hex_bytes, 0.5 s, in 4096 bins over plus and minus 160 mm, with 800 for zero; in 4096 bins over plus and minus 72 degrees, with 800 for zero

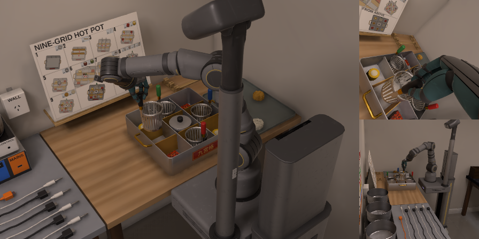R -159 847 1186, 6 100 6, 54 -9 84, 10, tips 12 27 104, 20 51 106, 5 49 106. Base. Camera 1109, -2 62 78, 100 3 0

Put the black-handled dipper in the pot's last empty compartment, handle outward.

80989F8807FC7F881EFFF800800800800800800800800800800800800
